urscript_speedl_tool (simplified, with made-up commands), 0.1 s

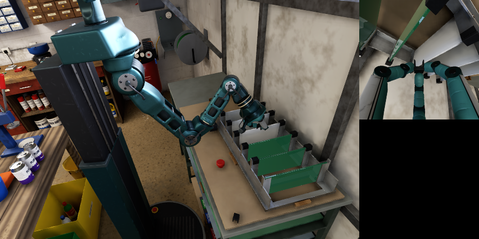R 266 576 732, 43 85 32, -36 -16 92, 15, tips 0 -18 152, 15 9 152, -10 6 150. Base. Camera 766, -8 57 82, 99 14 0

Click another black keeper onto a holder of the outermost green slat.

speedl(in_tool([-0.102, -0.208, 0.037, 0.24, -0.07, 0.53]), a=5)
rq_move(255)
set_thumb([0.000, 0.000, 0.000])
set_index([-0.009, -0.010, 0.001])
set_middle([0.010, 0.000, 0.001])
set_base([0.000, 0.000, 0.00])
